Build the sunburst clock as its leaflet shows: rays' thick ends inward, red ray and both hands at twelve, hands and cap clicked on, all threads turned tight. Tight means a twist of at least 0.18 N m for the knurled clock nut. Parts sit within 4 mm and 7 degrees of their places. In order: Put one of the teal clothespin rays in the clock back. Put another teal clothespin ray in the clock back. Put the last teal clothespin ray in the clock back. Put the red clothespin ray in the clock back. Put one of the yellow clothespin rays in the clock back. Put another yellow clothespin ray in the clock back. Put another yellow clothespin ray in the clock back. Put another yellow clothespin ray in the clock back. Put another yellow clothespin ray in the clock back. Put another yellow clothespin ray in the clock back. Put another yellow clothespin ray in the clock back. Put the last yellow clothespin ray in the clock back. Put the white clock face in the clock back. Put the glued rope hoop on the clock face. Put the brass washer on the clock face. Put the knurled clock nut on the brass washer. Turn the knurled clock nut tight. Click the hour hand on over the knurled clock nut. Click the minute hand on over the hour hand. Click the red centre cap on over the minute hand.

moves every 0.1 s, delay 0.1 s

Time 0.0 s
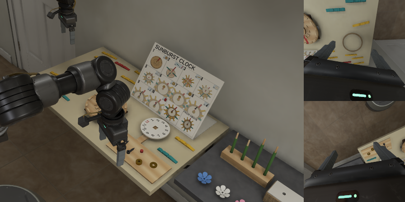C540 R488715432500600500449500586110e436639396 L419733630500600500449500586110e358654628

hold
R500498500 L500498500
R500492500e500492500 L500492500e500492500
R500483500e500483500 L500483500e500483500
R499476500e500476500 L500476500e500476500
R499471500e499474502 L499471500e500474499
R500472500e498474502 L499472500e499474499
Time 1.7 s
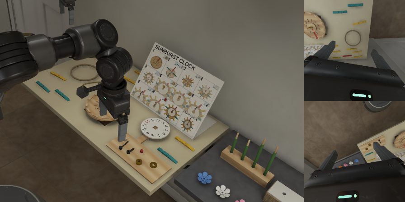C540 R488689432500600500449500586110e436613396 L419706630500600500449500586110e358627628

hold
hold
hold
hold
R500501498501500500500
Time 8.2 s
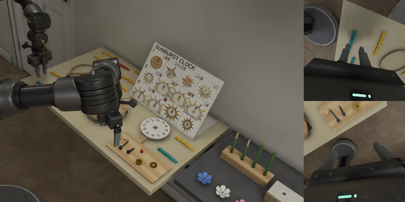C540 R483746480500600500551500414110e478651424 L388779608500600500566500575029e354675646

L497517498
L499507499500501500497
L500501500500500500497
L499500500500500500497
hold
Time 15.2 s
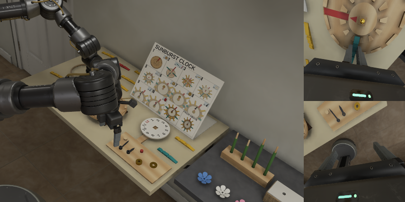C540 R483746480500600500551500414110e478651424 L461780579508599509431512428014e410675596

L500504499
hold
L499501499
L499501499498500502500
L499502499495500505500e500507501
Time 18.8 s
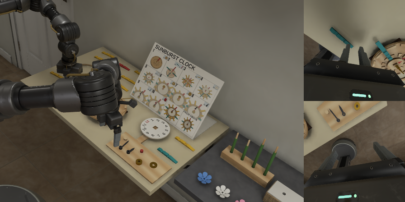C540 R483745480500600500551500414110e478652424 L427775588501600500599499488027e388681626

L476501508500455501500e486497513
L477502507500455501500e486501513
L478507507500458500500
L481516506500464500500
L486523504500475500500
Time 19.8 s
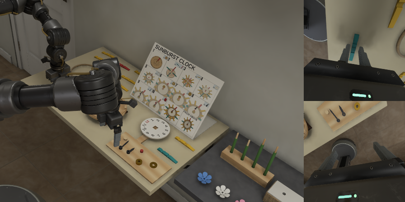C540 R484746480500600500551500414110e478651424 L413786593500600500570499572027e378689634

hold
hold
L500507500
L499513500499499501500
L499515500
L500510501
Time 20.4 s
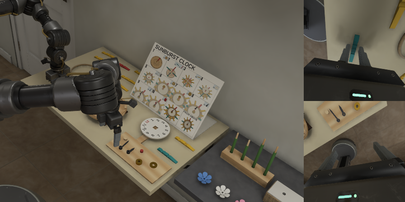C540 R483746480500600500551500414110e478651424 L413788593500600500569500572027e378691634

L500506500
hold
hold
L500500500500500500481
hold
hold
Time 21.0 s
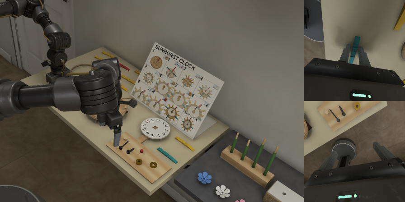C540 R483746480500600500551500414110e478651424 L413791593500600500569501572027e378694634

hold
hold
hold
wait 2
L500487501
L500474500500501500500
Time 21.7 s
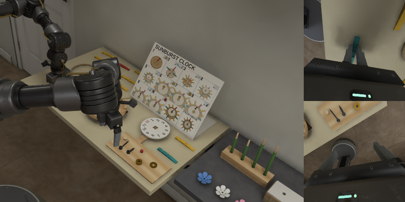C540 R483746480500600500551500414110e478651424 L413791593499600499569501572014e378694634

L504464496500504499500
L509464490500510499500e508471496
L523472480499522499500
L535484469499533499500
L543494462499540498500
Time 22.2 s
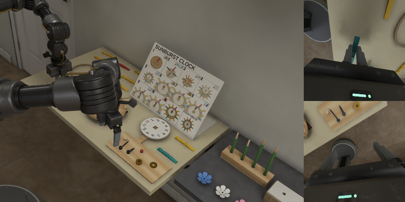C540 R483745480500600500551500414110e478651424 L417777590501600499579500562014e381683632

L545498461499542496500
L544500461498543495500e532496463
L543500461499543495500
L543500461500543495500
L544500461500542495500
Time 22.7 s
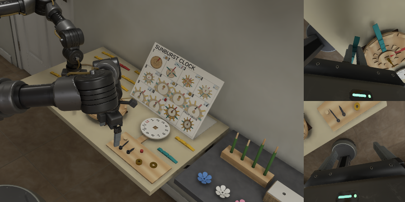C540 R483745480500600500551500414110e478650425 L439775571504600495600496495014e399680615

L544501462500541494500
L540504465500538494500
L529510475500528495500
L517515485500516497500
L507512494
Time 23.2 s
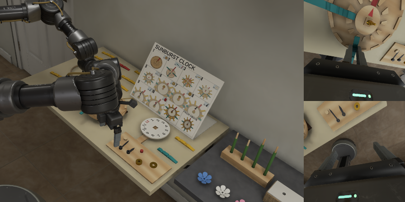C540 R484746480500600500551500414110e478651425 L459777554508599492576489436014e411680595

L501506499500502499500
hold
hold
hold
hold
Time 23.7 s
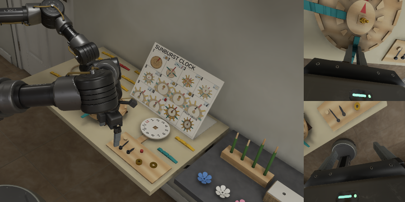C540 R483746480500600500551500414110e478651425 L461780552509599491571487431014e412683592

hold
L501501501
L502502502501499500500
hold
L500502501
L499502501
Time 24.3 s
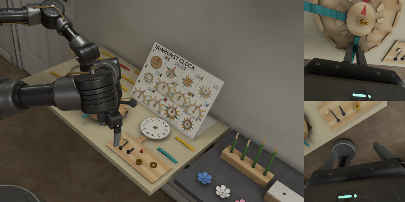C540 R483746480500600500551500414110e478651425 L461781553509599492572488432014e412683592

L499502501500500501500
L499502501502500503500
L499502500505500505500
L500502500506500506500
L501501499506500506500
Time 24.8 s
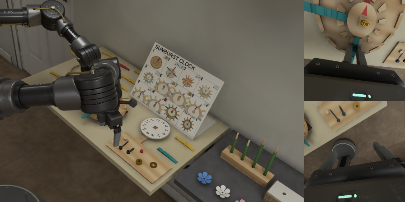C540 R483746480500600500551500414110e478651425 L461782553505600495572492432014e413684589

L500501499504500504500
hold
hold
hold
L500499500500500500510
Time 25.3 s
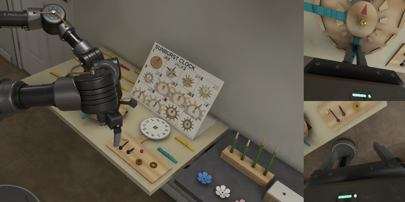C540 R483746480500600500551500414110e478651425 L461783553499600500573501431014e415684582

L500499500500500500508
hold
L500500500
hold
hold
L500497500
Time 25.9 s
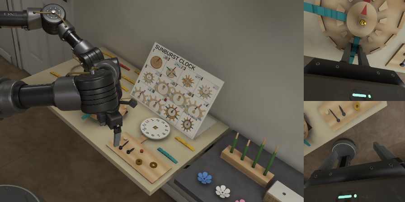C540 R483746480500600500551500414110e478651425 L461782553499600500573501431022e415684582

L500492500
L500485500
L500478501e499480502
L500479501e499483503
L499488500e499491502
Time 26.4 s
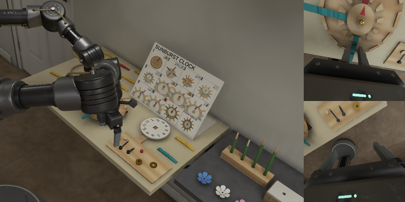C540 R483746480500600500551500414110e478651425 L461777553500600500573500431022e415680582

Le500497501
L500500500
hold
hold
L499500500 B500500499
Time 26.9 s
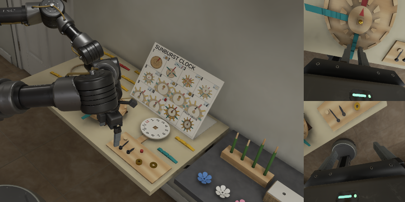C540 R483746480500600500551500414110e478651424 L461774553499600500573501431022e415677583

B500500490
B500500474
R499500498 B500500457
L501499497 B500500444
R500500496 B500500437
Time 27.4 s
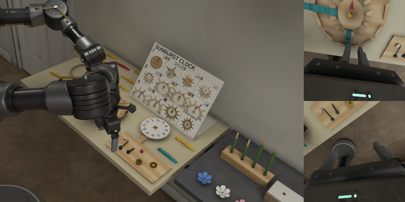C540 R482745470500600499545500411110e473651415 L465774545500600500568500426022e421677577

L500500498 B500500437
B500500442
B500500455
B500500471
R500500503 L500500502 B501500488
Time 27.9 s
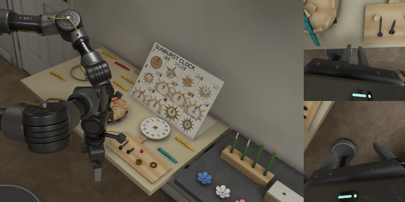C540 R474746439500600500525500403110e453651388 L474774516499600501550501413022e438677558

L500500503 B508500499
R501500503 B521500501
B536500501
B548500501
B554500501
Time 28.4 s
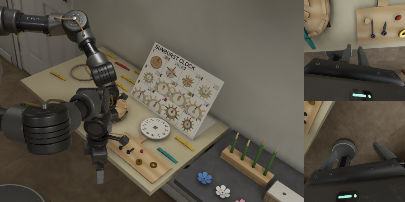C540 R480745439501600500522500403110e459651388 L482773516500600500548500412022e448677558

B559500500
B559500500
B556500500
B549500500
B538500500
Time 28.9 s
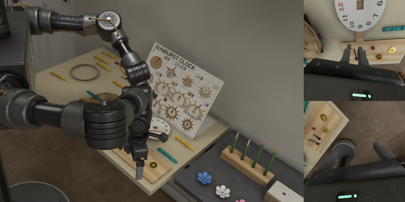C540 R512746446500600500523500403110e489651395 L513774523500600500548501412022e478677565

B525500500
B511500501
B502500510
B499500526
R499499502 L499499502 B500500543
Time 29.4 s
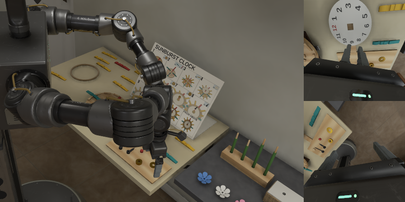C540 R524746450500600500524500403110e502651399 L524774527499600500549501413022e489677569

L502501504 B500500554
R503501504 L502502504 B500500557
B500500550
B500500536
R498499497 B500500517
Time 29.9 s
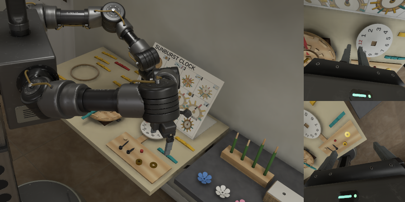C540 R532746477500600500541500409110e520651422 L518775552499600500565500424022e475677586

L500499497
R501501497 L502500497
L501500499
hold
hold
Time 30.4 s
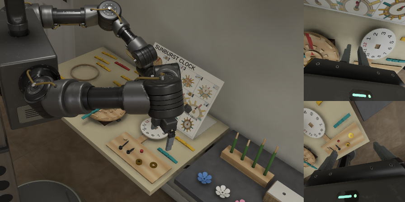C540 R532746480500600500544500410110e522651425 L516774554499600500567501426022e472677588

hold
hold
R504512507500512500485 L491500511500504500500
R507525517500525500464 L481500524500509500500
R510537526500537500500 L471500539500513500500
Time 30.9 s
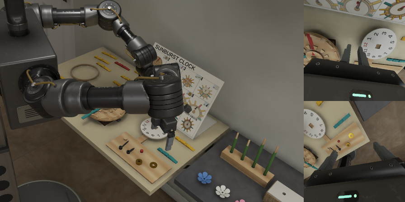C540 R533747480500600500539500408110e523652426 L515774556499600500565501424022e472677590

R513543532500543500460 L465501547499516500500
R514547532500546500465e515534537 L462501551499518500500
R514548531500547499460e513536537 L460501551500518501500
R513547529500546499500e510538535 L460500550500518501500
R512545527501542499484e506539532 L460500550500518500500
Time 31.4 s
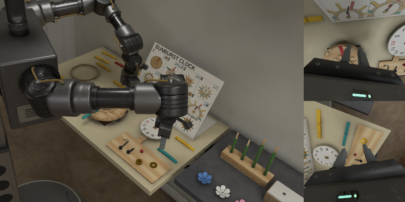C540 R538768495499600499469499405043e530667443 L498775578500600500543500410022e462672615

R509540520500531499500 L460501550500519500500
R505532513500519499500 L459501551500519501500
R502518506 L460500552500518501500e456501548
R501507501 L460500551500518501500e450511549
L462501552500519500500e447512545
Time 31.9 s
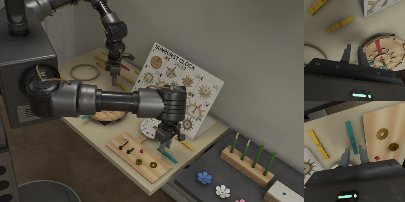C540 R542786504500600499430499429027e531682454 L478775602500600500512500401022e444669638

L466502555500520500500e445512540
L477503558500521500500e452510530
L489504561501522500500e462507521
L505505562501522500500e475510513
L518507560501521500500
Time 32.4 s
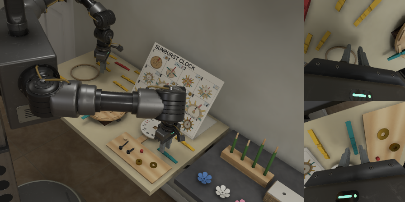C540 R542786504500600500430500429027e531682454 L463776630500600500478500402022e419674656

L528508556501520500500
L535508553502519499500
L537508550502518499500
L536510546502517499500e531516484
L527514534502513499500e526519485
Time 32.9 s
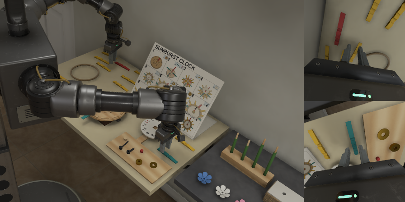C540 R542786504500600500430500429027e531682454 L476780658501600501447501415022e423678654

L516518520501508499500e518520489
L508513509501504499500e510512494
hold
hold
hold
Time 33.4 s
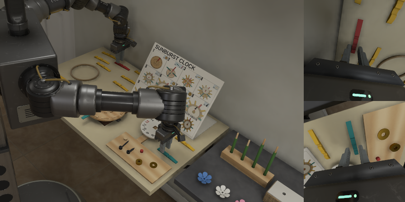C540 R542786504500600500430500429027e531682454 L483786668501600502436503423022e431685649

hold
hold
R500507499 L501503499499499500505
R500513498 L501506498499498501500
R500515498 L501509498499498501500
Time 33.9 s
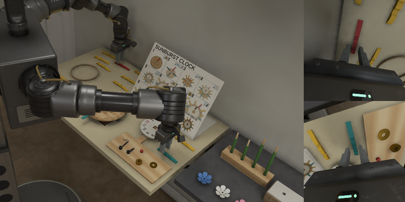C540 R542787503500600500430500429027e531683454 L483786668502600502437503422027e431685649

R501511500 L501510499
R500506500 L500510500
L500508500
R499501500501500500500 L499505500
hold
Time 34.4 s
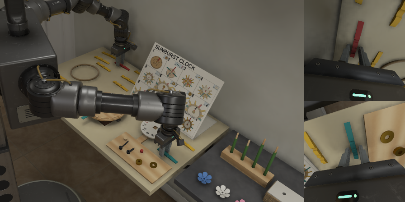C540 R542791503500600500430500429027e531686455 L484791668501600501438501422027e433689648

L500500500
R500499500500500500480
R500499500
hold
L500500500
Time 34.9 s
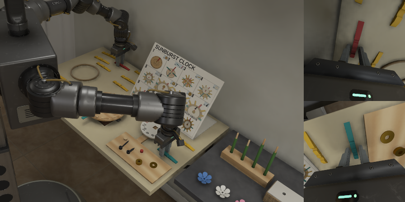C540 R542791503500600500430500429019e531686454 L483791668501600501438502422027e433689648

hold
hold
L500500500500500500481
hold
hold
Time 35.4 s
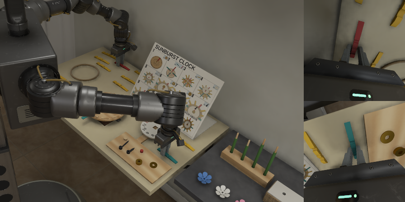C540 R542791503500600500430500429013e531686454 L484791668501600501438502422016e433690647

hold
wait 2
L499486500
L499472498500499500500
L500461491500495499500
L500461479499490499500
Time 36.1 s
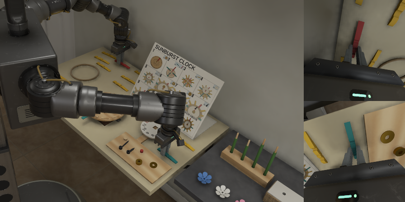C540 R542791503500600500430500429013e531686454 L483786668501600502438502421013e432686649

L500473461498482499500
L500487444497474499500
L500497435497469499500
L501499432496467499500
L500500432496467499500
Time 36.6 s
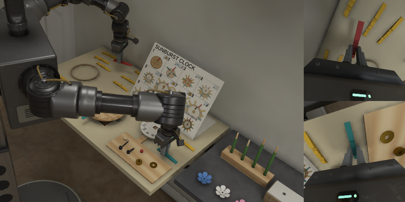C540 R542791503500600500430500429013e531686454 L484775647503600500468501405013e427680652

L500500432496467500500e514508491
L500501432496468500500e517509488
L501500432495467500500e522510485
L500500433495467500500e524511482
L500500432495467500500e527510478
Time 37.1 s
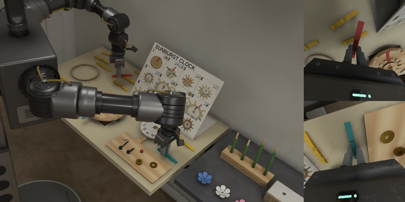C540 R542791503500600500430500429013e531686454 L485775614506600496523495403013e433685648

L500500433495468500500e530503474
L500503438495470501500e530501472
L501508452496477501500
L501514468497485501500
L501511485499492500500
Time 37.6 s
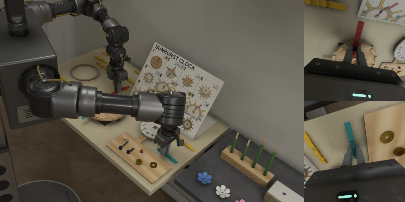C540 R542791503500600500430500429013e531686454 L486776583508599492567489427013e447687636

L500505496
hold
hold
hold
hold
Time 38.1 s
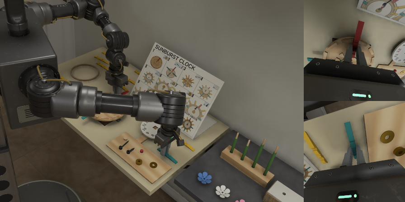C540 R542791503500600500430500429013e531686454 L486779580509599492572488432013e449690633

hold
L500502499
L500504497
L500505497
L500503499
L499502501499500500500
L498501501500500501500
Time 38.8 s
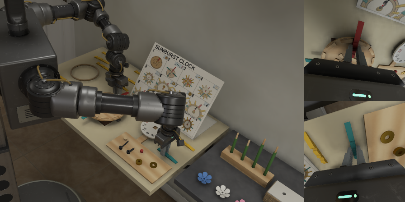C540 R542791503500600500430500429013e531686454 L486781579509599492572488432013e450691633

L499501500502500503500
L500502500504500505500
L500502499506500506500
L500502499506500506500e517491479
hold
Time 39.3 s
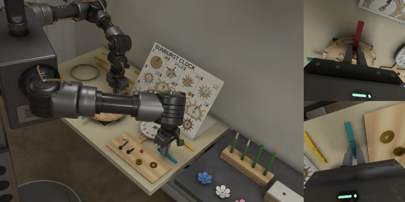C540 R542791503500600500430500429013e531686454 L486782579503600496573495431013e453691629

L501500500502500501500
hold
hold
hold
L500499500500500500510
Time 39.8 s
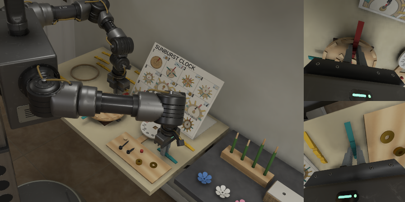C540 R542791503500600500430500429013e531686454 L486782579500600500573500431013e456689625

L500500500500500500508
hold
L499500500
R500492500 L499497500
R500479500 L500492500e501490500
